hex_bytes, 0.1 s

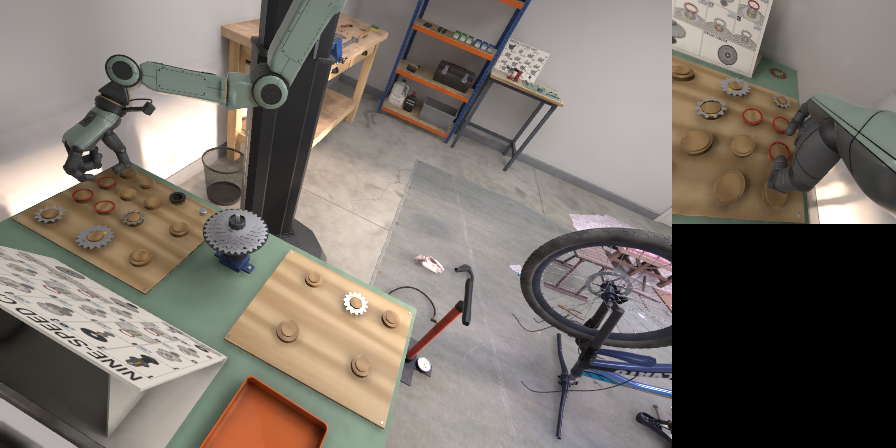R -445 609 644, 15 98 -14, -61 -2 -79, 25, tips 22 26 129, 22 86 130, 8 53 90, -13 48 80. Base. Camera 637, 18 68 71, 97 -26 0

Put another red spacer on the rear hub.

7EF7F6845800800800C98800800800800800800800800800800800800800800800
